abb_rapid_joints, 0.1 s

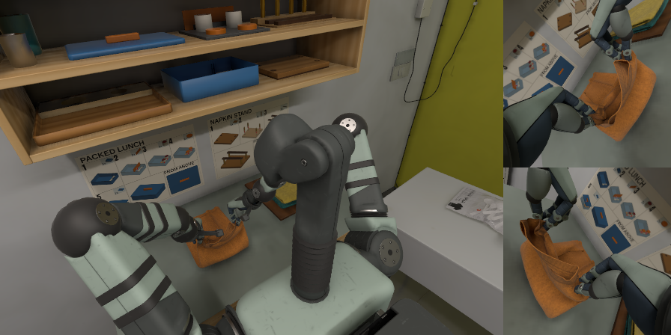R joints 140 24 46 125 35 11 -12, 472 -60 130, 2 10 -99, 95 32 6, 1, tips 13 31 106, 17 44 106, 4 45 105, -11 39 102. L joints 149 18 34 128 23 11 -11, 463 72 131, 4 -9 -100, -94 33 -7, 0, tips 7 -36 103, 16 -45 106, 3 -49 104, -11 -40 102. Torso joints 663. Base. Camera -153 220 800, 72 -41 -55, -53 -85 -6
T_ROB_R: MoveAbsJ [140.1,23.8,46.5,124.6,35.2,11.1,-12.3], vmax, fine, tool0;
T_ROB_R: g_MoveTo 0.6;
T_ROB_R: Set_thumb [12.7,31.5,105.9];
T_ROB_R: Set_index [16.5,44.5,106.1];
T_ROB_R: Set_middle [4.0,45.0,105.2];
T_ROB_R: Set_ring [-11.1,38.9,102.2];
T_ROB_L: MoveAbsJ [148.9,18.4,34.3,128.1,22.8,11.1,-10.9], vmax, fine, tool0;
T_ROB_L: g_MoveTo 0.0;
T_ROB_L: Set_thumb [7.0,-36.2,103.5];
T_ROB_L: Set_index [16.0,-45.3,106.3];
T_ROB_L: Set_middle [3.4,-49.1,104.0];
T_ROB_L: Set_ring [-10.9,-39.9,102.3];
Set_torso [663.5];
Set_base [0.0,0.0,0.0];

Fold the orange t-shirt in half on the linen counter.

T_ROB_R: MoveAbsJ [140.8,23.9,46.7,122.6,35.5,8.2,-12.6], vmax, fine, tool0;
T_ROB_R: g_MoveTo 0.0;
T_ROB_R: Set_thumb [14.2,54.3,97.1];
T_ROB_R: Set_index [16.7,32.0,101.0];
T_ROB_R: Set_middle [4.1,39.9,102.7];
T_ROB_R: Set_ring [-10.9,38.2,101.9];
T_ROB_L: MoveAbsJ [149.3,18.4,34.5,125.9,23.1,8.3,-10.3], vmax, fine, tool0;
T_ROB_L: Set_thumb [14.4,-51.3,97.9];
T_ROB_L: Set_index [16.1,-30.0,100.1];
T_ROB_L: Set_middle [3.6,-47.2,103.1];
